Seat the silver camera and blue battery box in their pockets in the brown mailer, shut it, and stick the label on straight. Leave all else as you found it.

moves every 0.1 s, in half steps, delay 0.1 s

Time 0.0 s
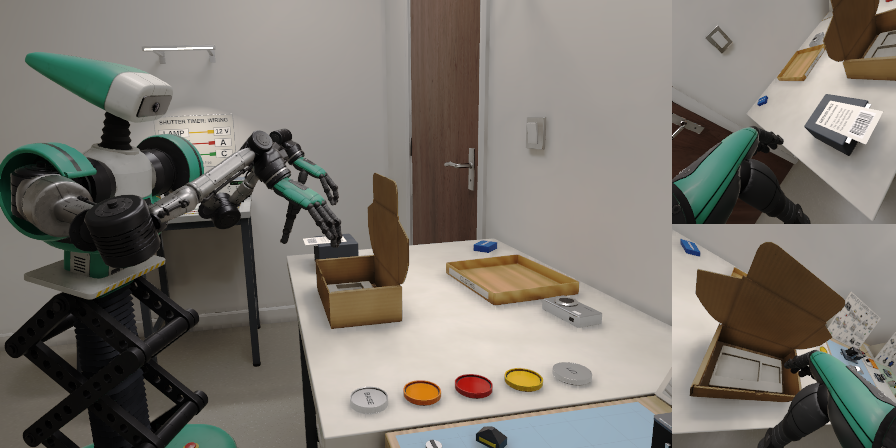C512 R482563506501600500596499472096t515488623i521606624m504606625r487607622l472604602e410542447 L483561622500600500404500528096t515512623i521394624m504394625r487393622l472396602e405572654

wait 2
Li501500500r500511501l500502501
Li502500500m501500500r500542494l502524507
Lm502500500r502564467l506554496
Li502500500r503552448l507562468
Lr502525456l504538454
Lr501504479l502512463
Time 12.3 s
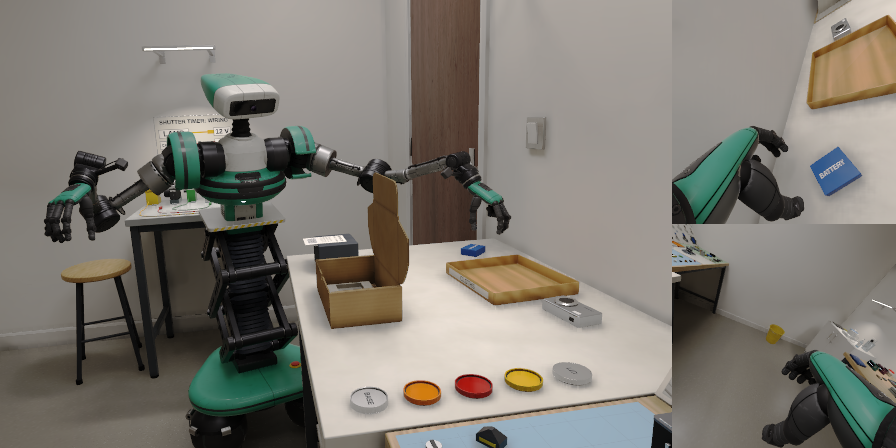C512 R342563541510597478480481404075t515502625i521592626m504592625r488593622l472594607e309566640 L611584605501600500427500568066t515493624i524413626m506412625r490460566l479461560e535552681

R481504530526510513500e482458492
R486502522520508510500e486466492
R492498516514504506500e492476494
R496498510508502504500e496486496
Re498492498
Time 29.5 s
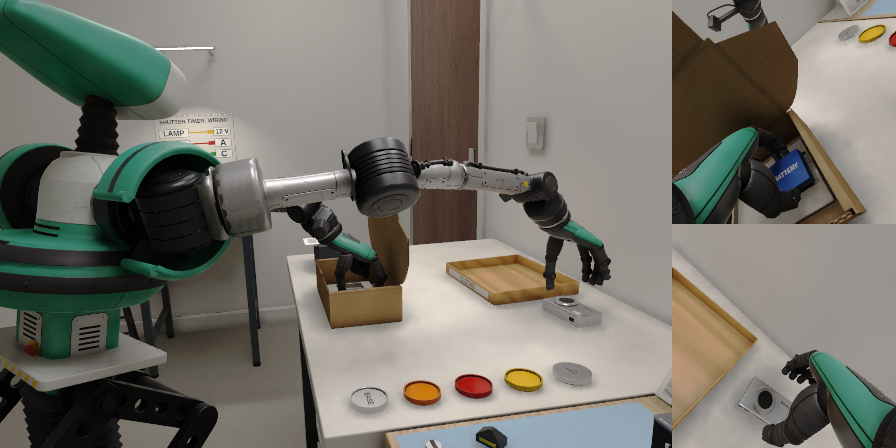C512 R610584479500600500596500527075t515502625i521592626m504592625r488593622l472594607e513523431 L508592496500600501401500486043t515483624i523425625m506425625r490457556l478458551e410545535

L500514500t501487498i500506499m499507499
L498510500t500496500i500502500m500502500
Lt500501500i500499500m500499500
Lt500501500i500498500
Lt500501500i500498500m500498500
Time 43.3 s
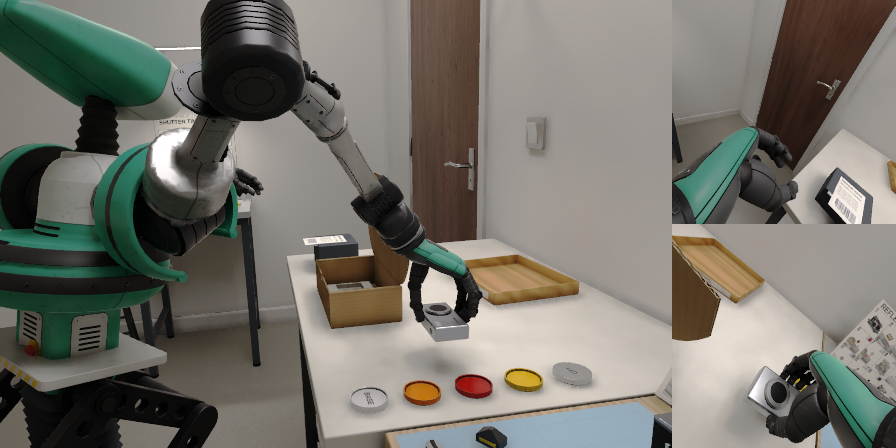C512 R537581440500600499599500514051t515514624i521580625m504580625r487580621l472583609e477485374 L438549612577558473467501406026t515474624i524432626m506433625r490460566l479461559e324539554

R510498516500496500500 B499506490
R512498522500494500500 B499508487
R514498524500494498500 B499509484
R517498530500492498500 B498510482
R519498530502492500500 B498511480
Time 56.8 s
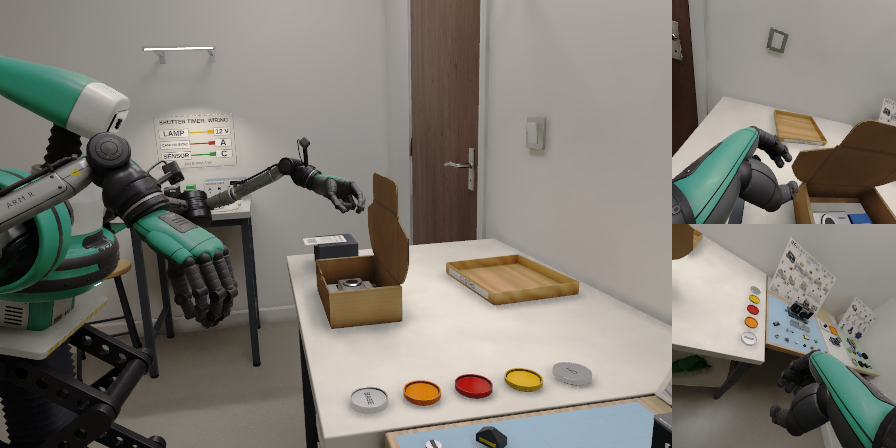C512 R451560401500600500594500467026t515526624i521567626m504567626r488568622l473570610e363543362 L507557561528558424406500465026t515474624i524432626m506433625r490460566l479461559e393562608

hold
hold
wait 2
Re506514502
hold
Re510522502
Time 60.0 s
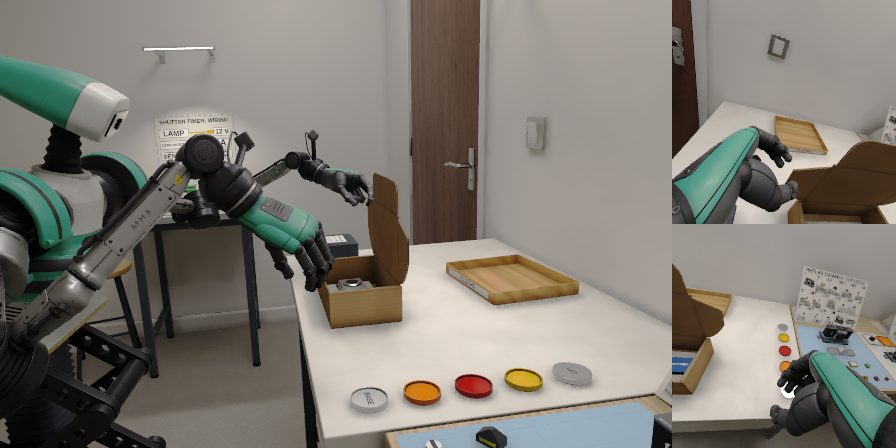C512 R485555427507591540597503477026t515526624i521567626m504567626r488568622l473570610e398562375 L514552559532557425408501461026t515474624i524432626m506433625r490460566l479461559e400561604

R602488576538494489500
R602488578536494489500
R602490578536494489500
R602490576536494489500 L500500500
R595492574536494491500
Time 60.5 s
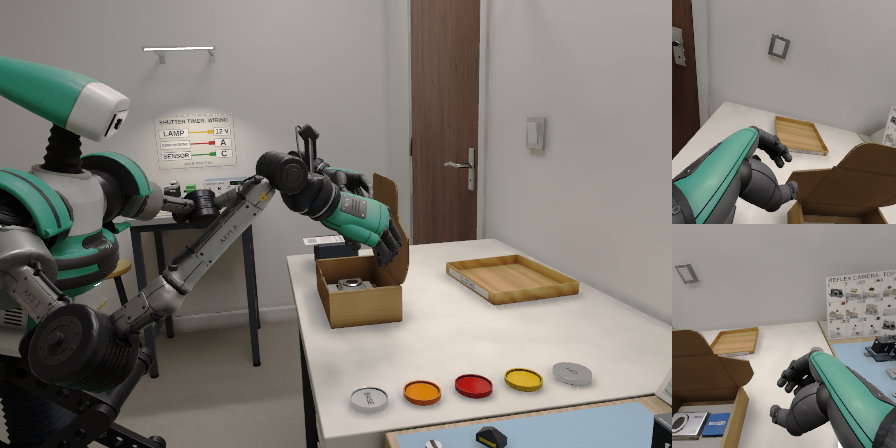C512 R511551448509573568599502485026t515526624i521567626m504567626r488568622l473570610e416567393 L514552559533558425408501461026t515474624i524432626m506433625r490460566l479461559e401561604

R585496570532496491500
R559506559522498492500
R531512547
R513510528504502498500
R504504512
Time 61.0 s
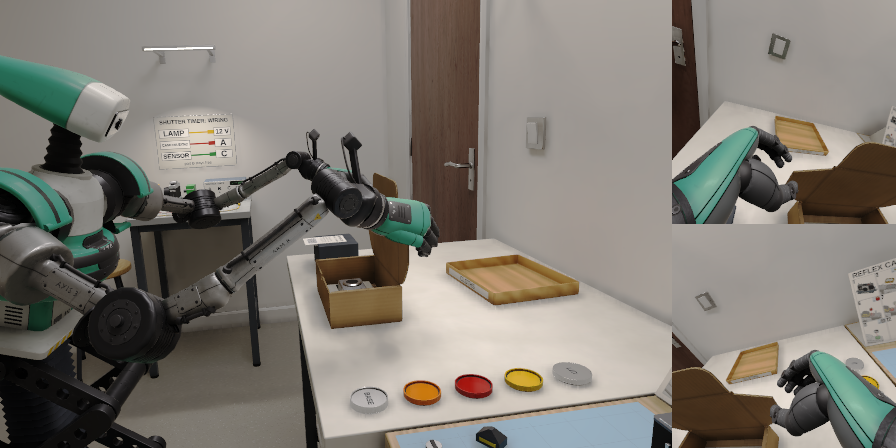C512 R527552463510558581599499489026t515526624i521567626m504567626r488568622l473570610e426567408 L515552559533558425408501461026t515474624i524432626m506433625r490460566l479461559e401561604

hold
hold
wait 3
R498498498
hold
hold
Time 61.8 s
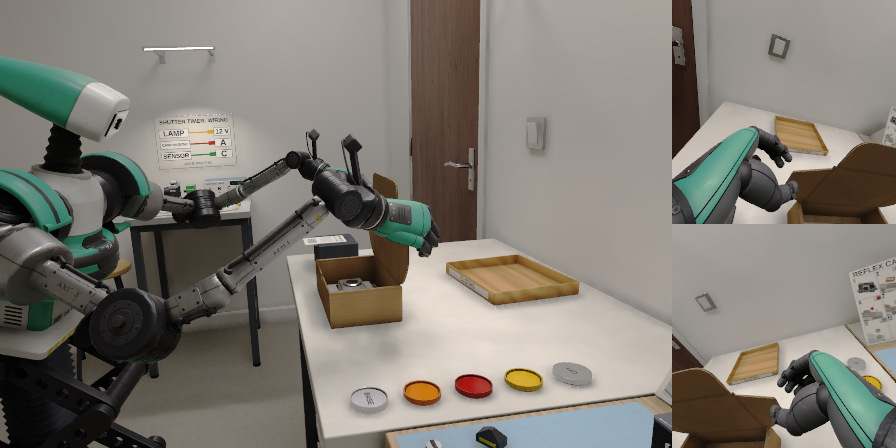C512 R527552464511557581599499488026t515526624i521567626m504567626r488568622l473570610e426568409 L514552559533558425408501461026t515474624i524432626m506433625r490460566l479461559e401561604

hold
R500506508t500504500i500495500m500494500r500495500l500496500 L504506492t500495500i500506500m500505500
R502512518t500505500i500494500r500494500l500495500 L508512482
R504518524l500495500 L513518474t500495500m500505500
R504518524i500498499m500498499l500497500 L513518474t500497499i500503499m500502499r500500499
R502516522t500506499i500496499m500498499 L510518476t500493498i499505498m500503498r500500497l500500498
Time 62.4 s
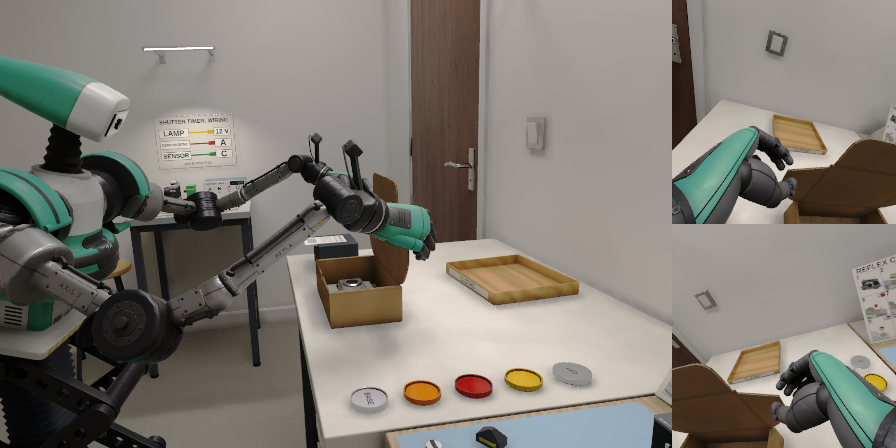C512 R528555467510557581599499488016t515531624i521562626m504561626r488563622l473565610e426569410 L516555555532558425408501461016t515469624i524438626m506438625r490460566l479461559e402562602

R502512518t500503500i500497500m500497500r500496500l500496500 L508514478t500497500i500503500m500503500r500500499l499500500
R500508512t500504500i500497500m500495500r500494500l500494500 L504508486i500504501m500503501r500500501l500500501
Rt500503500i500496500m500495500r500494500l500494500 Lt500499501m500503501
Rt500503500i500495500m500495500r500494499l500494500 Lt500497501i500506500m500504501r500500501
Rt500503500m500495500r500494499l500494500 Lt500496500i500507499m500505500
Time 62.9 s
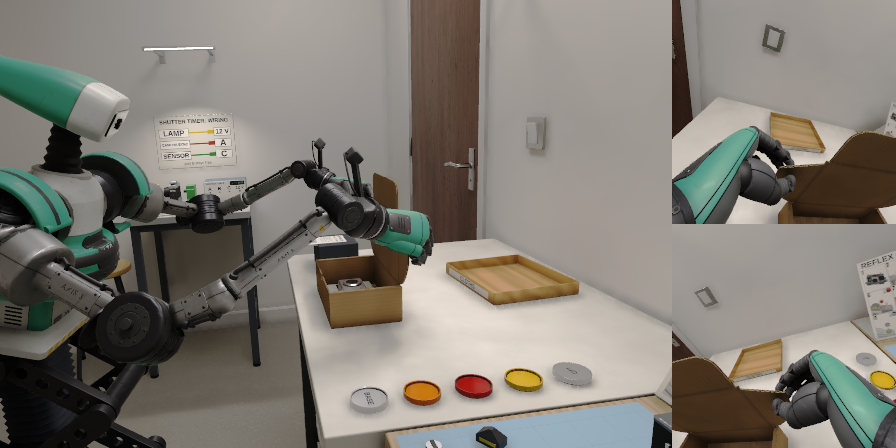C512 R528557470510557581599499488006t515536624i521557625m504556625r488557622l472559610e426570412 L518557551532558425408501461007t515465624i524443626m506442625r490460566l479461560e404564600

Rt500503500i500495500m500497500r500495500 Lt500495500m500505500
R500498500t500501500i500499500m500499499r500495500l500495499 Lt500495500m500506500
Rt500505498i500498499m500498498 Lt500496499m500502499
Rt501509497i500497498m500497498 Lt501492497i499504499m500503498r500500498l500500498
Rt501511496i500496498 Lt501488495i498506498m499505496r500500497
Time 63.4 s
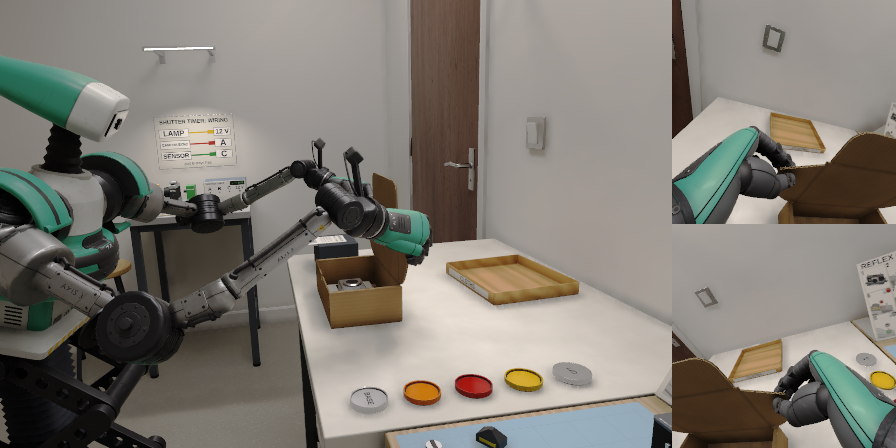C512 R528557470510557581599499488001t515537624i521552625m504554625r487550622l472551609e426570412 L518557551533558425408501461000t515462625i524448626m507446626r490460566l479461560e404564600

R498498500500502500500m501496499r501498499 L498498500500498500500l501500497
R490498502500510500500r501497499l500499500 L490500498500490500500t501488496i498507497m499507497r500500497
R478500502500520500500 L480500494500480500500r500500497l501499497
R464500503500532502500m500496498 L466500485500470500500m500506497r500500497
R454502509500540502500 L456502479500460500500
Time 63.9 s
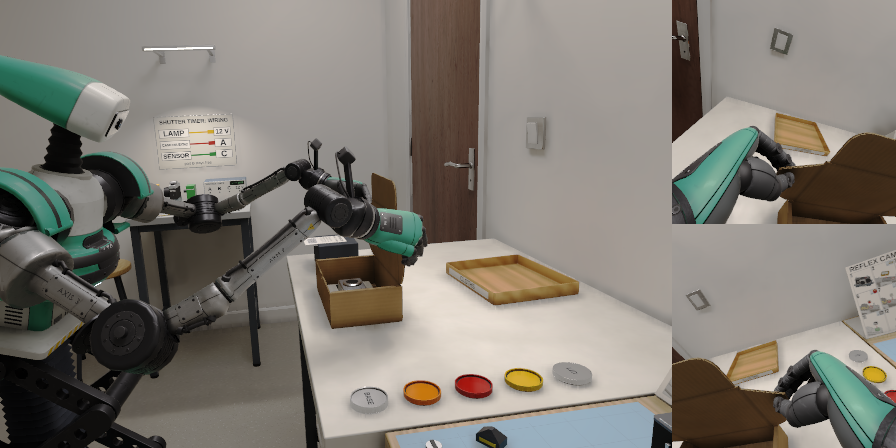C512 R526557470519558580598499478000t515538624i521552624m504554626r488551622l472550609e424572411 L516557551540558429412501452000t515461624i524449625m506446626r490460562l479460556e402564601

R450504517500544500500 L455504469500456500500r500500497l500500498
R451506525502546500500 L457506461500454500500
R453508533502546500500e490528524 L463506453500454500500
R457510535502546502500 L467510451498454500500r500499498l500499498
R461512537500546502500i499494498 L471512449498454500500
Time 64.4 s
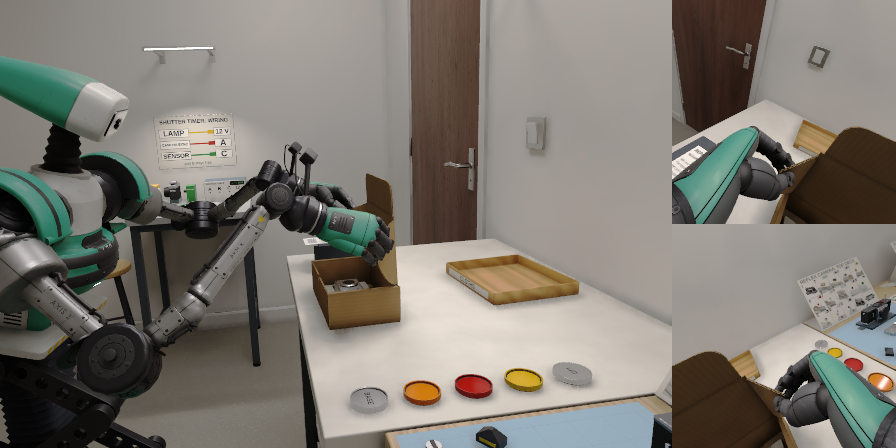C512 R515558474549557566581499441000t516539623i521553625m504553625r488548621l472550609e418581411 L506558544565557450439501421000t516461624i524447626m507447625r490460559l479460553e401569600

R463516539500546502500 L473516447500454502500e555522435
R459526537500540500500 L471526449500460502500m499503499r499499499l500499499
R455538531500532500500i499494498m500499500 L467538453502470502500
R458552517500518502500 L463552465502484502500
R464560505e470528489 L466560479i497512496m500502499r500498499
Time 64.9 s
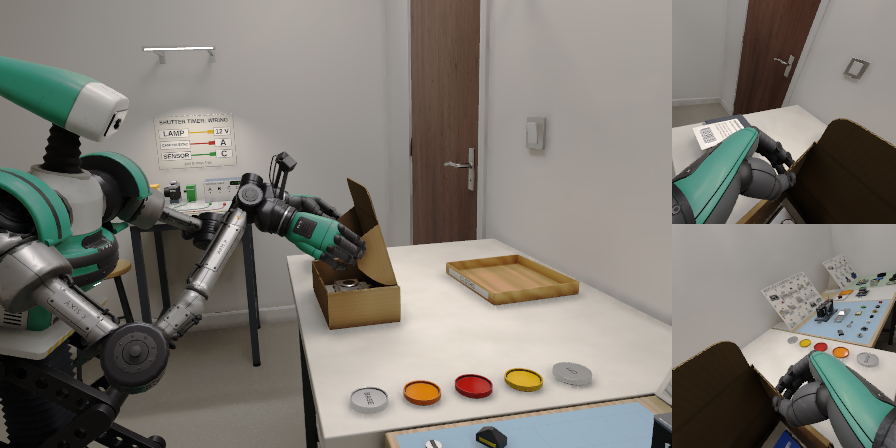C512 R506562480568556547557499418000t517539624i521555625m504552625r488548621l472550609e418586423 L499562536579556475469501405001t517462625i525444627m506448625r490459557l478458551e411575586

R472560497e468524475 L472560489500504504500
R480548498498496502500t499506498i500494498 L480548496
R490530500t500502499i500498499 L490532498
Rt500499500i500501500m500501500r500501500
R500506502500498502500t500499500i500501500m500502500r500502500l500502500
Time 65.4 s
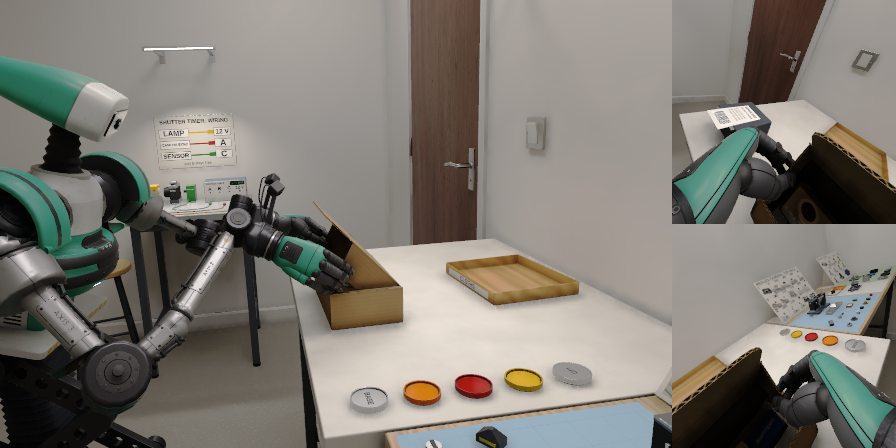C512 R499574480569557545555499417002t517538624i521557626m504552625r488547621l472550609e411592419 L492573534579556476470501404001t517462625i525444627m506448625r490457556l478458551e406580587

Rt500498500i500501500m500503500r500503500l500503500
Rt500497500i500502500m500503500r500503500 L502506496500504502500
Rt500496500i500504499m500506500r500506500l500504500 Lt498487496i496513496m500501500
Rt499497500m500506500r500511501l499514501
hold
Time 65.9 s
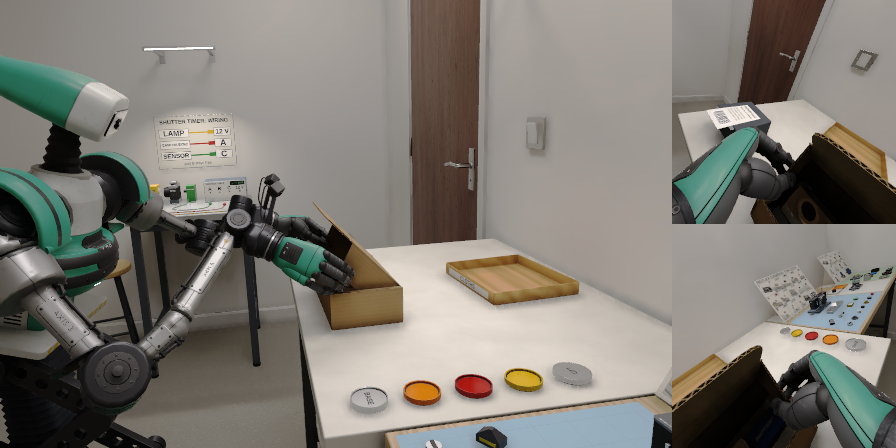C512 R499574480568557546556500417010t517534624i521562626m504557625r488553621l473554608e411592419 L492573534579556475470501405001t516462625i525444627m506448625r490457556l478458551e405580588

Rm500503500r499507500l500508500
R498500498t499497500i501501499m500503500r499505500l500503500
R484500494
R468498487t499495501i501502500m500504501r500504500l500503500
R461488473494492500500t499491501i500507500m500508501r500508500l500508500
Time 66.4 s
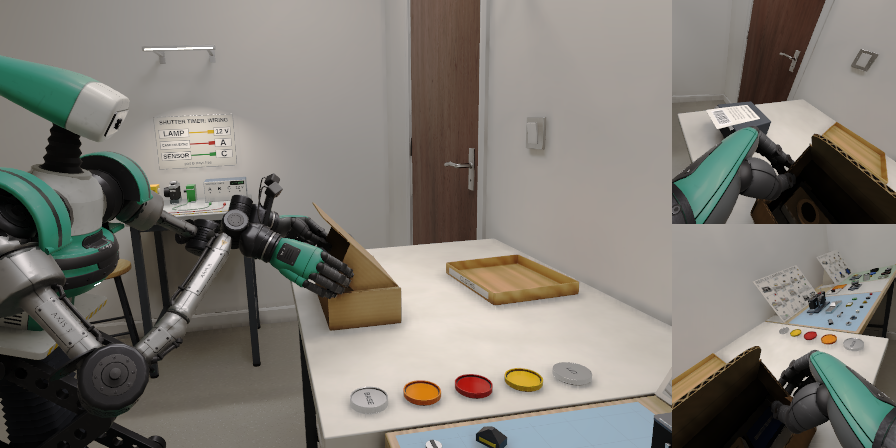C512 R496574479568557546556500417018t516531624i521566625m504563625r487564622l472566609e410592418 L492573534579556475470501405001t516462625i524445627m506448625r490457556l478458551e405580588

R465476457486484498500t500487501i500513500m500513500r500511500l500512500 Li497512495m501500500
R481456446476472498500t500484500i499515500m500516500r500513500l500516500e490472424
R495440446468462497500t500482500i500516500m500518500r500514500l500517500e502454418
R505428464462456495500t500481500i500516500m500518500r500517500l500514499e515442430 L500508498
R508424486460454495500t500481500i500516501m500518500r500518500l500512497e525440452 L498510500
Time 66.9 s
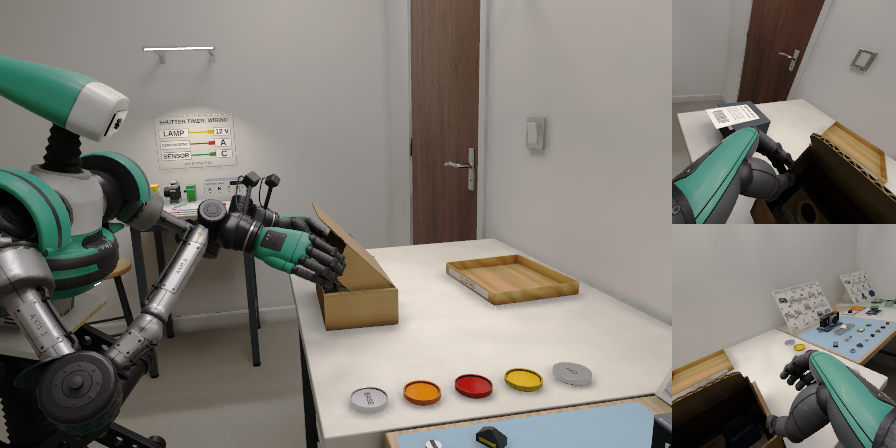C512 R490566469561564548570486430053t515514625i521582625m504581626r487579622l472584610e407588403 L492574533579556475469501405000t516462625i525445627m507448625r490457556l478458551e405580588

R512418498460454495500t500482499i500514501m500518500r500517500l500511495e533436467 L498512500
R512420502460454495500r500511500 L498512500502504502500
R514426510460454495500i500506499m500506499r500509500l499508496
R514432524462452495500l499506497 L500508500
R513442548462452495500
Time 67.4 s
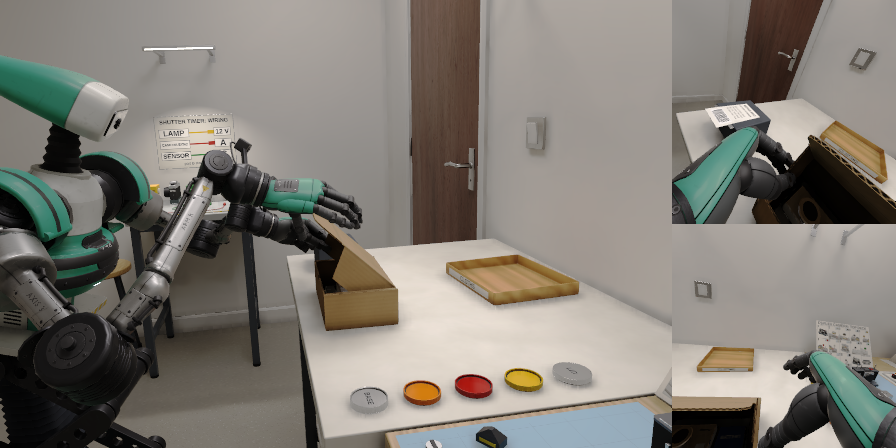C512 R492547468544578543589464473096t515490624i521602625m504604626r487602622l473598605e415572395 L492575533579556475468502405001t516462625i525445627m507448625r490457556l478458551e404580588

R515450568460454495500
R516456582460454495500
R516464586462456495500
R514480590468462495500
R512498592476470496500
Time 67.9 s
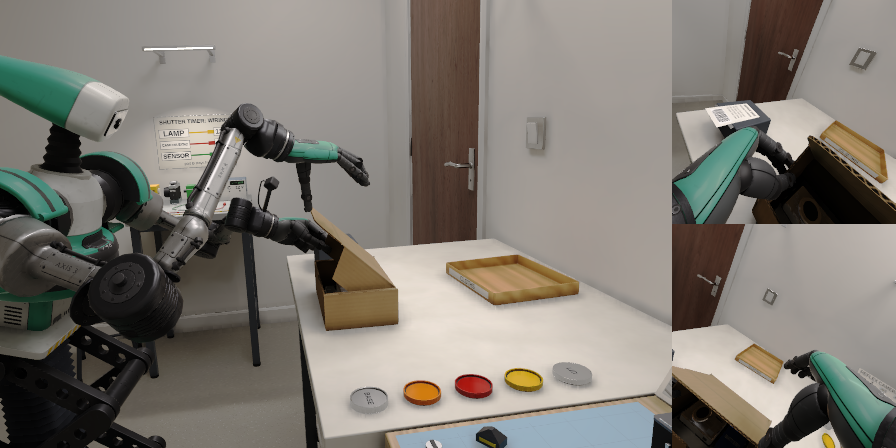C512 R496534487531591527587461530096t515490624i521604625m504604625r487605622l472602603e429556406 L492575533579556475468502405001t516462625i525445627m507448625r490457556l478458551e404580588

R512514590482476496500
R512520584486482498500
R511520568490490498500
R507516550494494498500e507490530
R503512526
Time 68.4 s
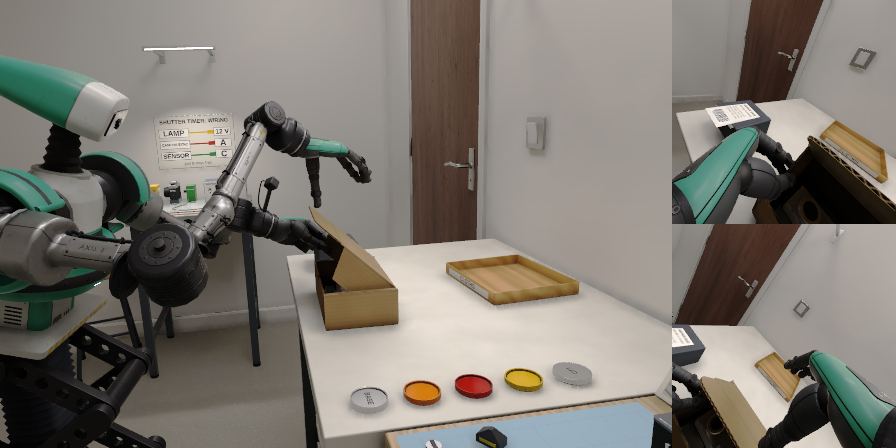C512 R498537506529594519580465549096t515490624i521604625m504604625r487605622l472602603e435550421 L492575534579556475468502405001t516462625i525445627m507448625r490457556l478458551e404580588

hold
R500500500500500500500
R500500500 Lt500486495i496513495m499500500
R500502500 Lt500490496i497510496
R502512498500502502500 Lt500496499i499503499m500500501
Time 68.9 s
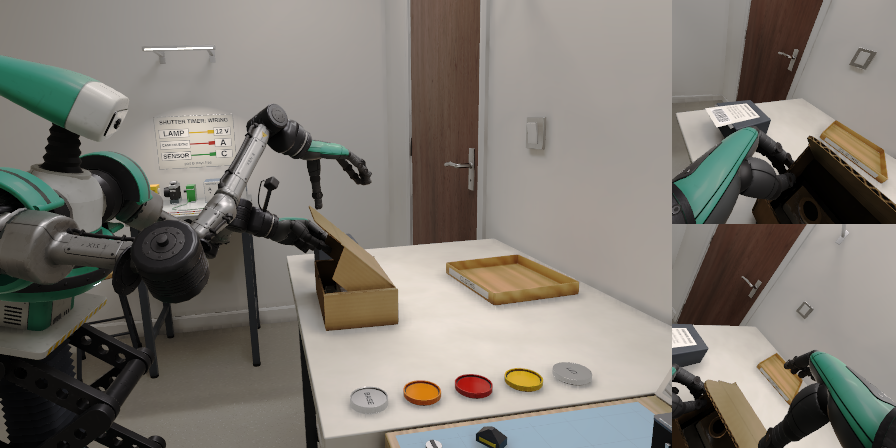C512 R499538509529594518579466551096t515490624i521604625m504604625r487605622l472602603e436549423 L492575533579556475468502405001t516462625i524445627m507448625r490457556l478458551e404580589

R504522494498504504500 Lt500501500i501499500m501500500
R506528492498506504500 Li500498500m501499500
R504526492498504504500 Lt499502500i500498500m500497499
R502516496498502502500 L500502500500500502500t499502500i500498500m500496500
L496500500i500498500m500497500
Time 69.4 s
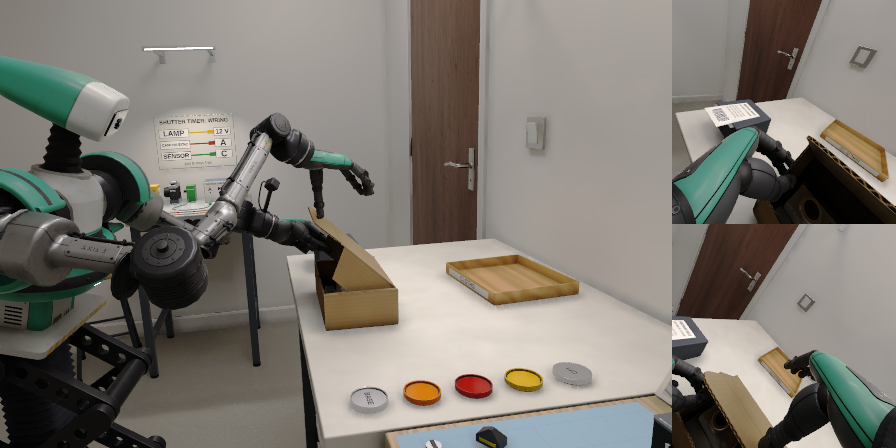C512 R500543507527595516581468549096t515490624i521604625m504604625r487605622l472602603e435551422 L492576534578556474468501405004t516464625i525443627m507447625r490457556l478458551e404580589

R500502500 L480500498500502500500t499506499i499493499m500493500r500501502l500501501
L464500499500506500500m500493500r500502506l500501503
L458494523502514502500t499504499r500501504l500501504e461480551
R496502500 L467486547506522504500t499500500i500499500m499498500r500503504l501503504e444456579
R490514502498500502500t500498499 L513482558510538508500t500501500i500499500m499497500r500502504l501501505
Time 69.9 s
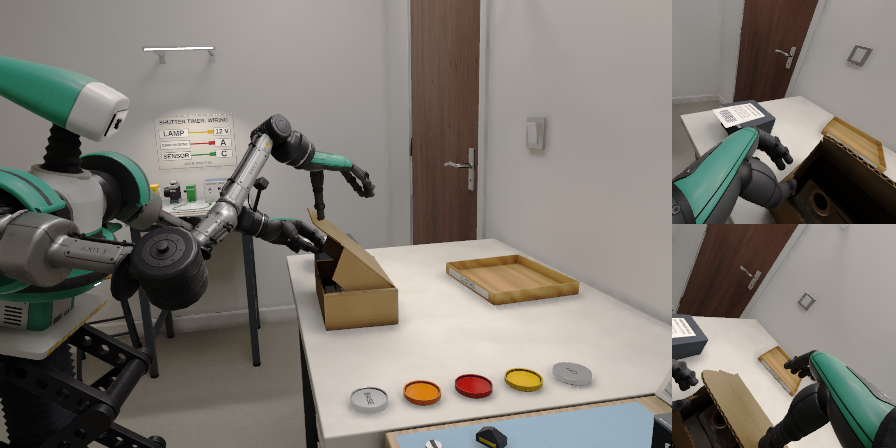C512 R500544507527595516582469549096t515490624i521604625m504604625r487605622l472602603e435551422 L485575536576558470462502408019t515470624i524436626m507437625r490459560l478459554e400579593

R480532500496500506500 L561482553514552510500l501501504
R470552497494500512500t502498499 L595484542516560512500m500498500
R464566497492500516500 L609486530518564512500r500500502l500500502
R464574499492500518500 L618490510518564510500r500499501l500500501
R470578499490500518500 L618494488516562508500r500499501
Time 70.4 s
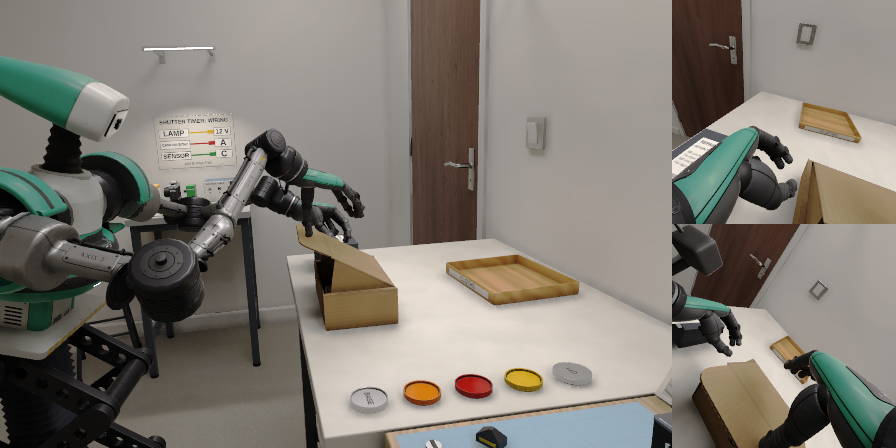C512 R494554507520597511583477550096t515490623i521604625m504604625r487605622l472602603e434556421 L500572546552569450426506433021t515471624i524435626m506435625r490461565l479461559e394565606

R476580500488500518500 L617504464516560508500r500499501
R482578500490500518500e494518502 L611508448516558508500
R486574500494500514500t502499499e492518498 L597518434516552508500
R492564498t502500500e490524492 L582526426514546506500
R494552498504502490500t502503500 L554538421512536504500
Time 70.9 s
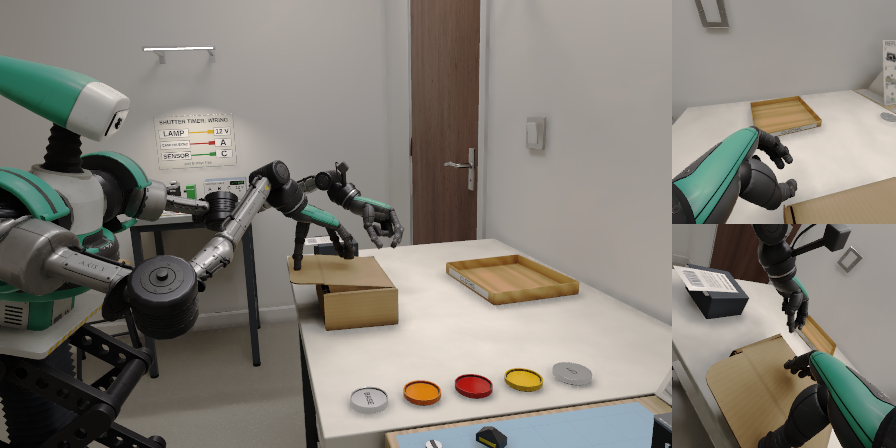C512 R487576506504600503586495551096t515489623i521604625m504604625r487605622l472602603e432562421 L529575535512581442401503484021t515471624i524435626m506435625r490460566l479461560e418560587

R496538496514502476500t502504501 L526548423508526502500
R498526496521500466500t501505501 L509544434506516502500
R504528496521500462500 L505536450504510502500
R508526496519500468500 L505520472504506500500
R510522498514500476500t501504501 L502510490
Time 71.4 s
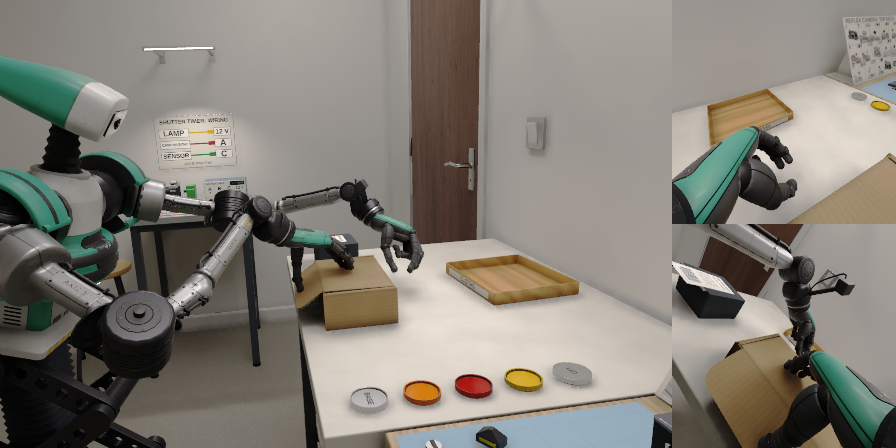C512 R488584506527595516582469548096t516490623i521604625m504604625r487605622l472602603e425572412 L534585519499584446400501503021t515471624i524435626m506435625r490460566l479461560e429558568

R508514500508500486500
Rt500504501
R502504502498500502500
R498498504494500510500t499504501
R490488510492500516500
